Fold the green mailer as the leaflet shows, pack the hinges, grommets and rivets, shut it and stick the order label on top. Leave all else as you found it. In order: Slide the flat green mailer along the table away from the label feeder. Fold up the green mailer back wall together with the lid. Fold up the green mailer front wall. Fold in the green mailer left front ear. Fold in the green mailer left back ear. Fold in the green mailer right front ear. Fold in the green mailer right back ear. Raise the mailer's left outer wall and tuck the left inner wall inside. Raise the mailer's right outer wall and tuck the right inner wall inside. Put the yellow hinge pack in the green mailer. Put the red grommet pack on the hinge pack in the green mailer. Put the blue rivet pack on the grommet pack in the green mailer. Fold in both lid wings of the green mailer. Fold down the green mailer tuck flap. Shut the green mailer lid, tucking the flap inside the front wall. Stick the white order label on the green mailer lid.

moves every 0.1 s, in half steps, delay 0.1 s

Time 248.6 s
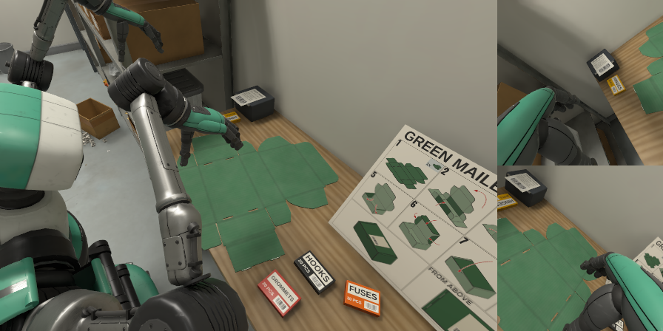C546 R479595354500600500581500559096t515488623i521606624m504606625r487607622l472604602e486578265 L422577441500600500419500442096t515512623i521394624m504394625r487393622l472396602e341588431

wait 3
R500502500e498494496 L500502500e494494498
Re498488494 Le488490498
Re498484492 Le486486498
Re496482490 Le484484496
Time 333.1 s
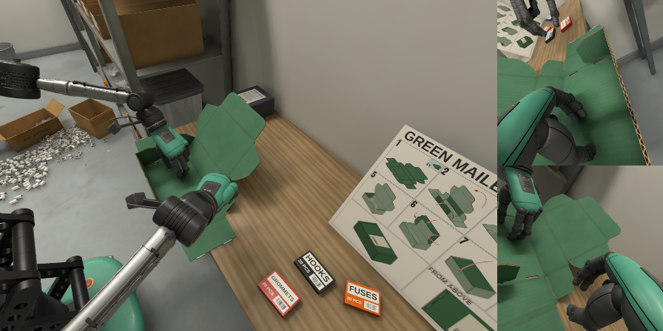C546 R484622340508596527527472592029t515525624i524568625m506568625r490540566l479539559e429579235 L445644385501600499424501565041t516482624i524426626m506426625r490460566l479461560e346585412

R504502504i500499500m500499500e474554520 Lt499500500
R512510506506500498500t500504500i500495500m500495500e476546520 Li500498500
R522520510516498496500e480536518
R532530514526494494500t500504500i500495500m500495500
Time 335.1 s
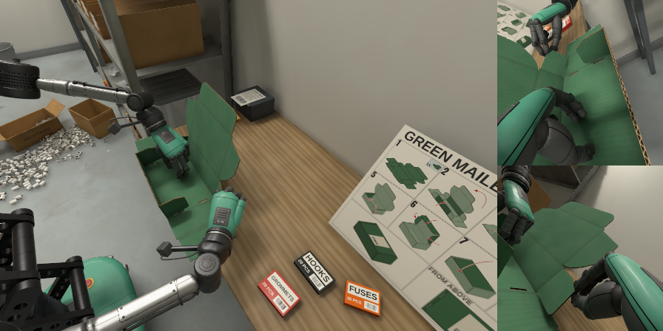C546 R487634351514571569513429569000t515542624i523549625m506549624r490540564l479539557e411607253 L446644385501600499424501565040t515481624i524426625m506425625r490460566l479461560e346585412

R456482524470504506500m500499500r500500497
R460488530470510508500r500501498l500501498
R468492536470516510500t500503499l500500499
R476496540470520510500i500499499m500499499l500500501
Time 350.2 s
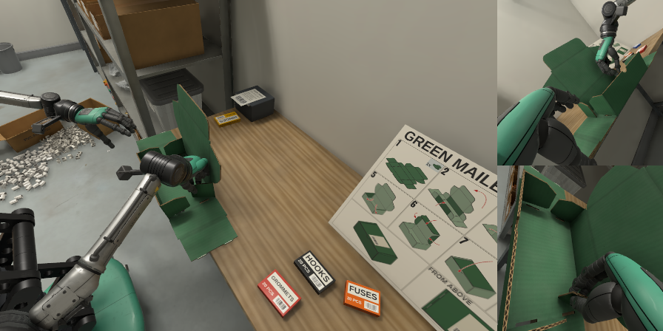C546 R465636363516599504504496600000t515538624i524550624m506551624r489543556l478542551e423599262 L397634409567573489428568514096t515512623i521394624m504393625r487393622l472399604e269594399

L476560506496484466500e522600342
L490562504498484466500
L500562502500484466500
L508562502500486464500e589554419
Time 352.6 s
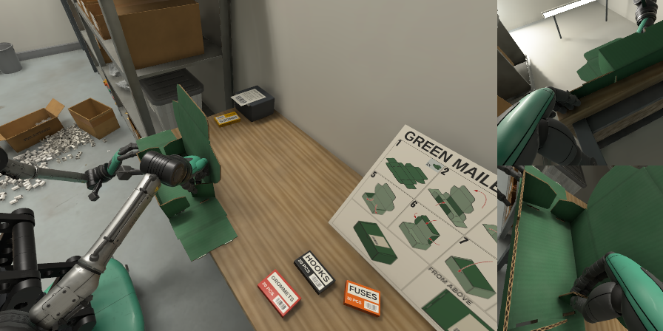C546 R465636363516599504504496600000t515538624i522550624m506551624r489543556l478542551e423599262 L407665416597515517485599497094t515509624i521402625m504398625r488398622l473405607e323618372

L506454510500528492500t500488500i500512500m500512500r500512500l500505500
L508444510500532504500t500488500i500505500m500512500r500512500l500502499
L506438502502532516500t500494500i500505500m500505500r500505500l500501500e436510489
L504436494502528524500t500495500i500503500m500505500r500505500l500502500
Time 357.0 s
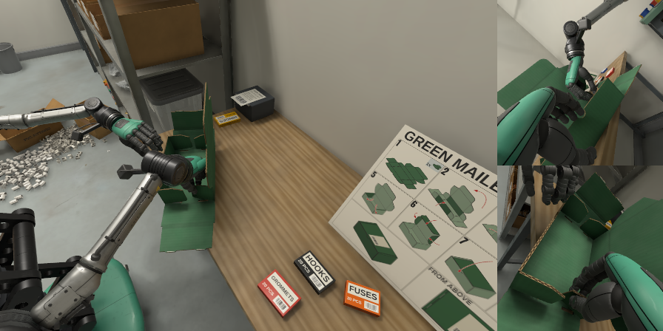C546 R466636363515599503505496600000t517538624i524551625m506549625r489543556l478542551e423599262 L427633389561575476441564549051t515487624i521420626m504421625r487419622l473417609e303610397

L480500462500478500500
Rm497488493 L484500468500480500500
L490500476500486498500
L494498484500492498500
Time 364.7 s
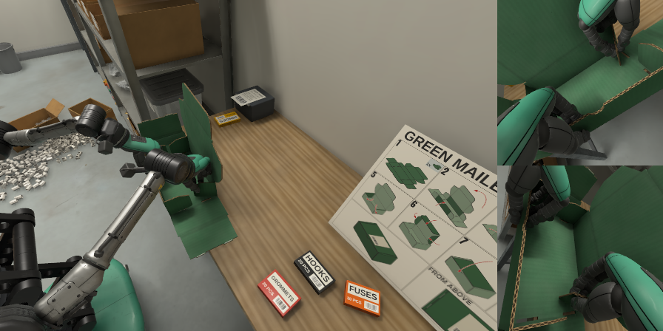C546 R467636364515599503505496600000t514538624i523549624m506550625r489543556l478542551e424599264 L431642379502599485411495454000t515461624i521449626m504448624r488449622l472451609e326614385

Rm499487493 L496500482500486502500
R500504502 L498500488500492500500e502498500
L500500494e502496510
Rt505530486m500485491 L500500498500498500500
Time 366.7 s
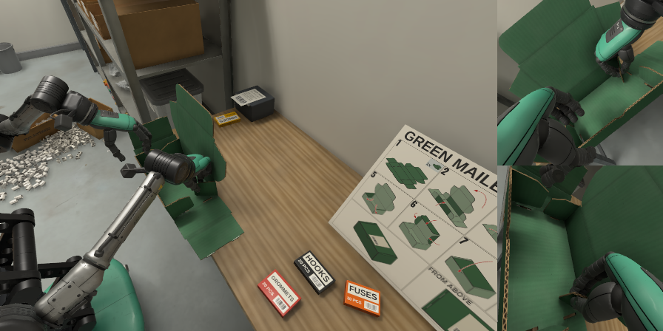C546 R467636365515599504505495600000t514538624i523549624m507550625r489543556l478542551e423599264 L422619379511599492409506458050t515486624i521420626m504422625r488420622l472421610e324612391

L452478533512532482500
L454480534512532482500
L456484536512530482500
L460488538510530480500
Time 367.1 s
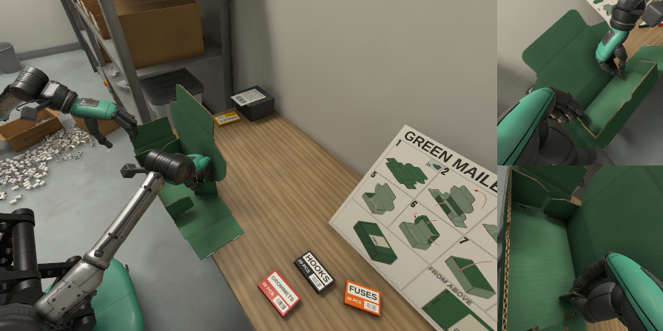C546 R467636365515599504505495600000t514538624i523549624m507550625r489543556l478542551e423599264 L412614386523597498404523482052t515487624i521420626m504419625r488419621l473417609e305608400

L466494544508530476500
L471500548506528474500
L479508552502526474500
Rt507530486m498486492 L485512550500524474500e440408545
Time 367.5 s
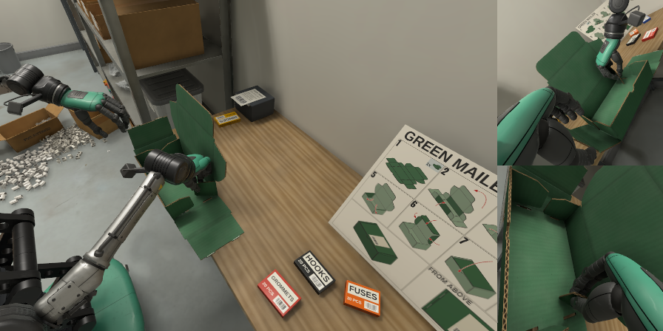C546 R467636365515599504505495600000t514538624i523549624m507550625r489543556l478542551e424599264 L405613396542591496409542506052t515487624i521420626m504419625r488419621l473417609e280592410

L492510542500518478500e464414544
L496506528498512484500e484434534
L500506520498510488500
L500508522498508490500e502448528
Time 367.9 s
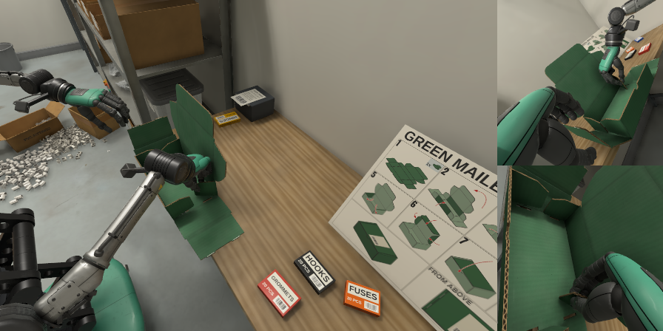C546 R467636365515599504505495600000t514538624i523549624m505550625r489543556l478542551e423599264 L404614402552585491416553515052t515487624i521420626m504419625r488419621l473417609e276580416

L498508526498508490500e500472512
L498510530500510488500e492530480
L498512538500514482500e493598438
L498516546498518476500
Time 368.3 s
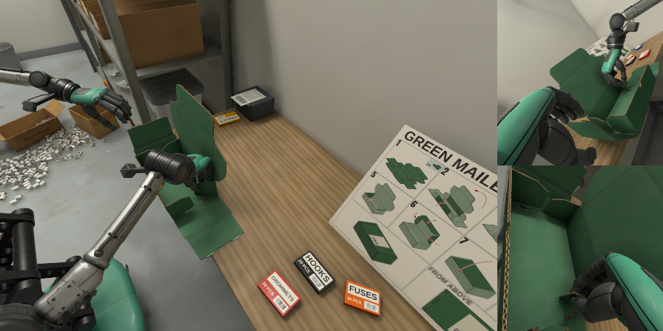C546 R467636365515599504505495600000t514538624i523549624m505550625r489543556l478542551e423599264 L404616408559580488422560520052t515487624i521420626m504419625r488419621l473417609e275576418

L501524552498520472500
L515532548498520476500
Rm499485491 L534538536500514484500
L546540524500506492500
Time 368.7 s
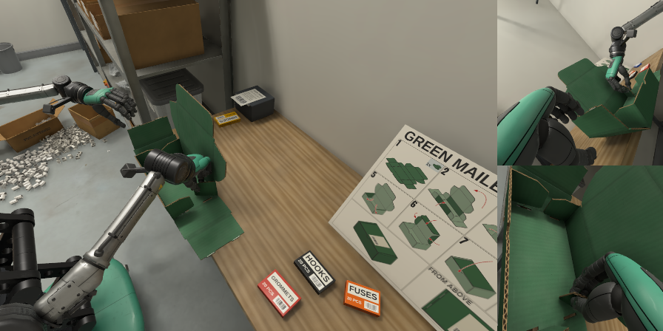C546 R467636365515599504505495600000t514538624i523549624m506550625r489543556l478542551e423599264 L407621419570567477439574529052t515487624i521420626m504419625r488419621l473417609e285601403

L550540515
L546534508
L528520504
hold
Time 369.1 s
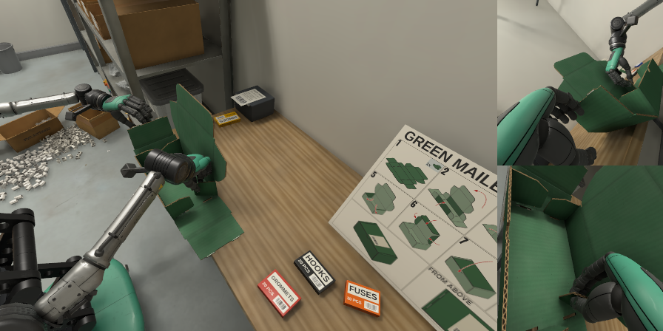C546 R467636365515599504505495600000t515538624i523549623m507550625r489543556l478542551e424599264 L415628420571566476440575529052t515487624i521420626m504419625r488419621l473417609e294605402

L500502502
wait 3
L502502502
Rt508531485
L504500502
hold
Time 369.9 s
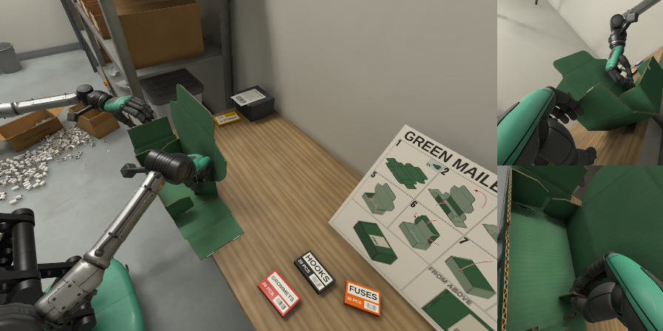C546 R467636365515599504505495600000t515538624i523549624m507550625r489543556l478542551e424599264 L415628421571566477440575529052t515487624i521420626m504419625r488419621l473417609e295605402

hold
L504502500
L518502488502502502500
L532500474502504502500
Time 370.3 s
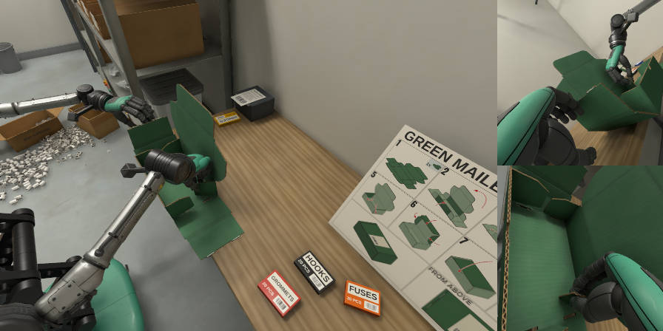C546 R467636365515599504505495600000t515538624i523549624m507550625r489543556l478542551e424599264 L417628420571567477440574530052t515487624i521420626m504419625r488419621l473417609e296605402

L536488468504506504500
L534480466506510506500e516486522
L534478464508512506500
L534482462508512506500
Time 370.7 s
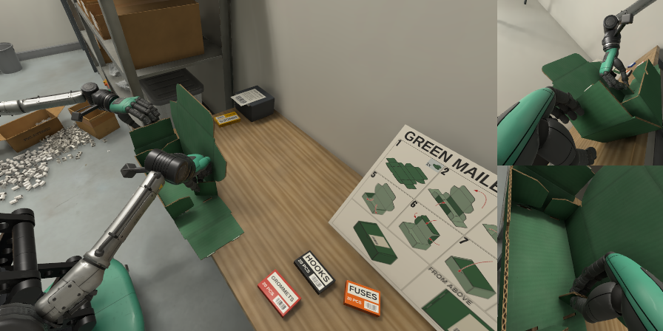C546 R467636365515599504505495600000t515538624i523549624m507550625r489543556l478542551e424599264 L424625412567570475440571537052t515487624i520420626m504419625r488419621l473417609e301604406

L536486462508514506500i501500499
L538492464506516504500
L538500466506520502500
L536508468506522502500
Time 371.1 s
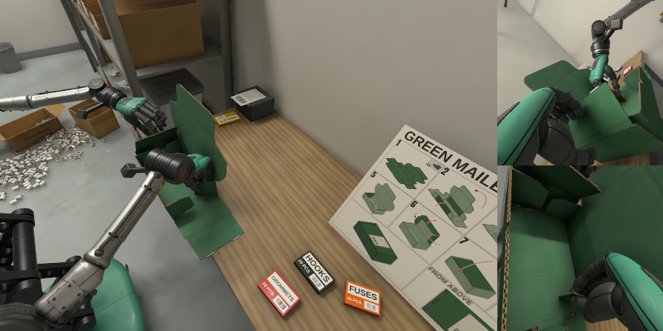C546 R467636365515599504505495600000t515538624i523549624m507550625r489543556l478542551e424599264 L430623405562573472442567546052t515487624i521421625m504419625r488419621l473417609e307603408

L532518476504524500500i500498500
L528526484502526500500
Rt508531485i497488493m497484490 L524532492502524500500i500499501
L518532498504518500500i500499501
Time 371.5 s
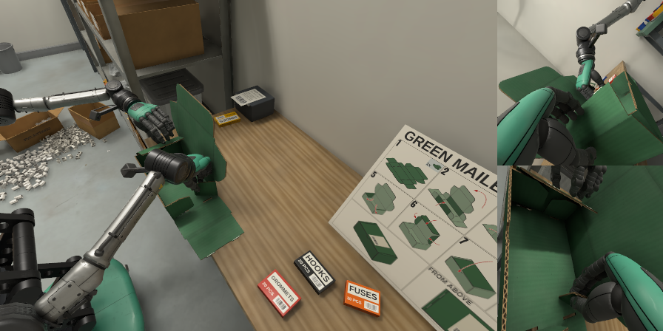C546 R467636365515599504505495600000t515538624i523549624m507550625r489543556l478542551e424599264 L436627400556574463452565558052t515487624i521420625m504419625r488419621l473417609e319603407

L510522502504510500500
L504510502i500501500
Li500502500
Li500503500
L502504500502500502500t500497500m500503500r500503500l500503500
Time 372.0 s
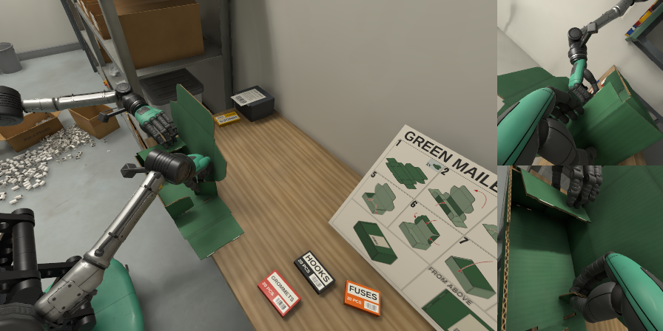C546 R467636365515599504505495600000t515538624i523550623m507550625r489543556l478542551e424599264 L437630399554575461456565562054t515487624i521417626m504419625r488419621l473417609e326602407

L506506498508500508500t500495501i500505500m500505500r500505500l500506500
L508510496516500514500m500505500r500505500
L508510496522500516500t501495500i500502500m500501500l500502500
L508512496524500516500t501493499m500501499e502480522
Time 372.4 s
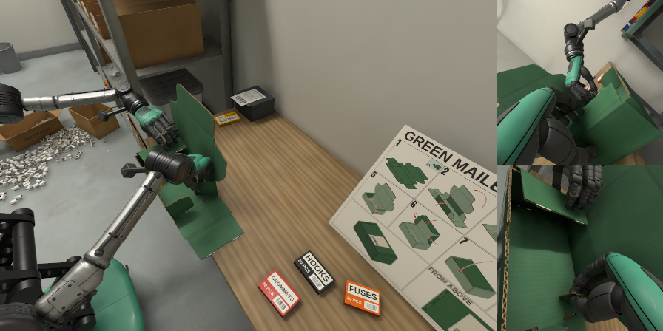C546 R467636365515599504505495600000t515538624i523550623m507550625r489543556l478542551e424599264 L438631399550579465453559566049t515485625i521420626m504422626r488423622l473422609e326600408

L508512496524498514500t501492498i499504499m500503499r500503500l500502500
L508512496524498512500t500494499m500504499
L508514496524498512500m500504500
L508514496524498512500i500503500
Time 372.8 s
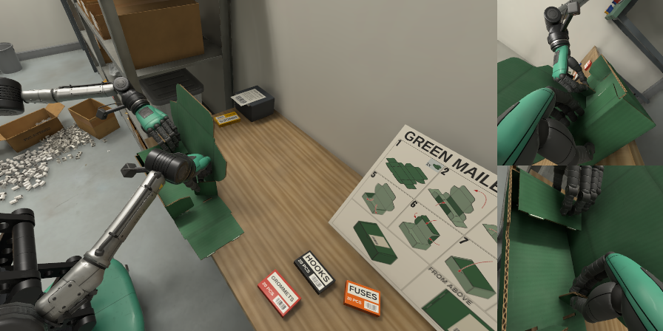C546 R467636365515599504505496600000t515538624i523550623m507550625r489543556l478542551e424599264 L438633399541590483447539575043t515480624i521422625m504424625r488426622l473424609e327596413

L506514496526498512500
Rt509530485i496488494 L506514498526498512500t500495500i500502500m500502500r500502500l500502500
L506514498524498512500
L506512498524500512500t500495500i500503500m500503500r500503500l500503500
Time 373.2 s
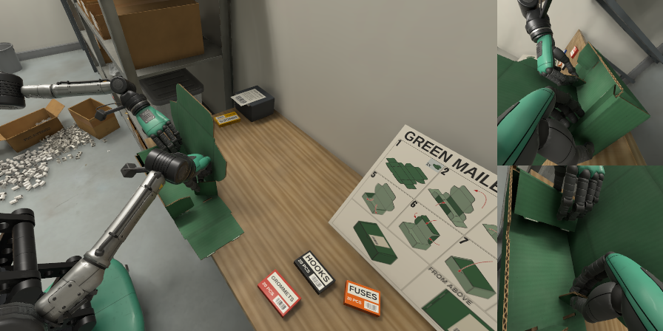C546 R467636365515599504505495600000t515538624i520550623m507550625r489543556l478542551e424599264 L439636399533594500443520580039t515479624i521424625m504426625r488428621l473426609e329593415

Ri502488495m498483489 L504516498526500512500t500495499
L504518498524500512500t500495499i500503500m500503500r500502500l500502500
L504518498516500506500t500493499i500504500r500502500l500502500
L502516500508500500500t500493499m500502500
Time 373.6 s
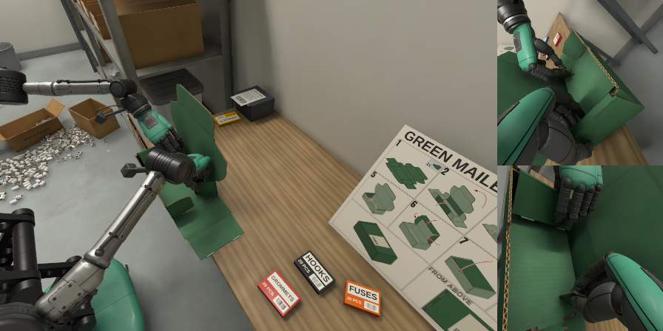C546 R467636365515599504504495600000t515539624i522550624m506550625r489543556l478542551e424599264 L439638399526595515442503581034t515477624i521426625m504428625r488430621l473428609e331591415

L500516502504500498500t500491499i500504500m500502500
L500516502502500496500t501489498i500504500m500503500r500501500l500502500
L500516502502500496500t501489498i500505500m500503500r500502500
L500514500502500496500t502488497i500506499m500503499l500503500
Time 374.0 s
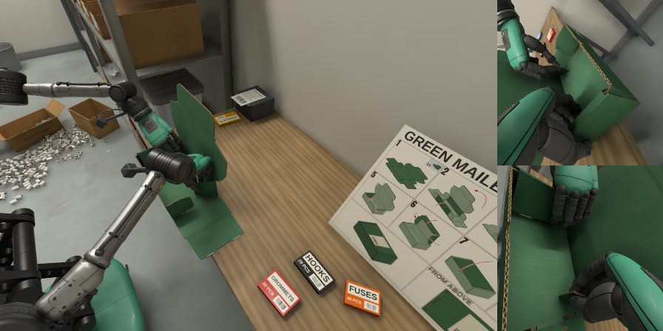C546 R467636365516599504504495600000t516538624i524550624m506550625r489543556l478542550e424599264 L439641400528594520442500581028t514473623i520430625m504432625r488432621l473430609e330592415

L500512500t502487497i500506499m500504499r500503500
L502510500t502487497i500505499m500504499l500502500
R498514498 L502508500t503486497i500505499
R498512498 Lt503485496i500505499m500503500r500502500l500502500
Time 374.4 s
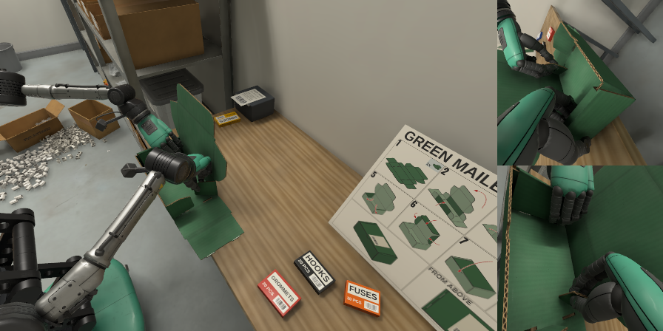C546 R467636365516599504504495600000t516538624i524550624m506550625r489543556l478542550e424599264 L439642400529593521441500581020t514470623i520434624m504435624r488435621l473433609e330593415

R498510500 L502504498t503484496i500506499m500503500
R498508500 L502504498t503484495i500507498m500504499r500502500l500502500
R498506500 L502504498t503483495m500505499r500502500l500502500
R498504500 L502502498t503482494i500507498m500505498r500502500l500502500
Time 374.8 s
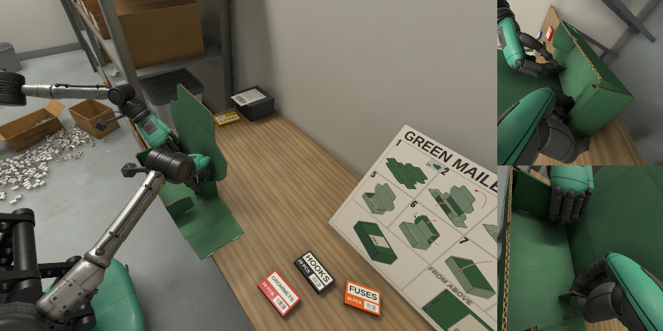C546 R467636365515599503504496600000t516538624i524550624m506550625r489543556l478542550e424599264 L438642401529593521441500581015t514467623i521437624m504437624r488437621l473435609e329593415

R500502500 L500502498t503481494
Lt504481493i500508498m501506498r500501500l500502500
L502502498t504481493i500509498r500502500
R498502502 L500500500t504480492i500510497m501508497r500504499
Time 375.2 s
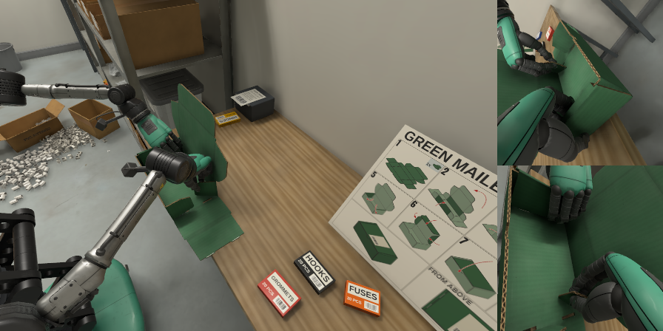C546 R467636365515599503505496600000t516538624i524550624m506550625r489543556l478542550e424599264 L438642401529593521442500581010t514464622i521438624m504438624r488438622l473437609e329592415

Lt504480492i499509497l500501500
Lt504480492i499509497m500507497r500503499l500502500
Rt507529486i496487493 L500498498m500508497r500503499
Lt504479491i500510497r500504499
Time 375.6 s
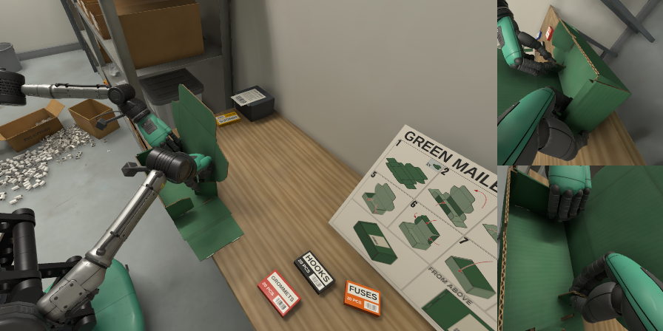C546 R468636365515599503505496600000t516538624i524550624m506550625r489543556l478542550e424599264 L438642401529593521442500581004t514460622i521441623m504441623r488440621l473439609e329592415

Lt504478490i500511496m500509496l500502500
hold
L500498500t504477490i499511496m500509496r501504498
hold
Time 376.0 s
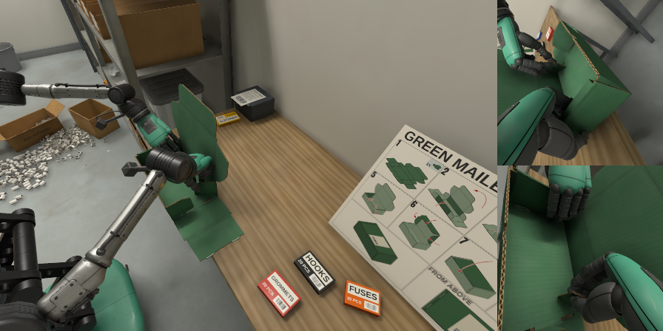C546 R468636365515599503505496600000t516537624i526549623m506550625r489543556l478542550e424599264 L438642401529593521442500581004t514460622i521441624m504441624r487441621l473441609e329592415

Ll500501500
hold
hold
L500500500506500492500t504481492i500509497m501509497r500503499l500502500
L500500498512500484500t504484494i500507498m501508497
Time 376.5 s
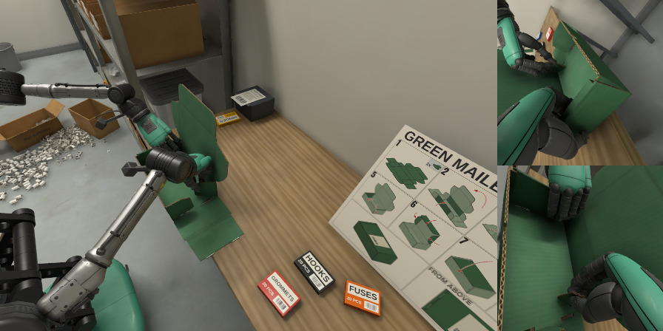C546 R468636365515599503505496600000t516537624i526549623m506550625r489543556l478542550e424599264 L438642402529594520442500581004t514460622i521441624m504441624r488441621l472441609e328592415

Rt507531485i493487493 L498502498516500476500t503485494i500506498
L496504498518500474500t503486495i500505499m500507497l501501499
L496504498520500472500t503486495i500504499r500502499
L498506498520500472500t502487496
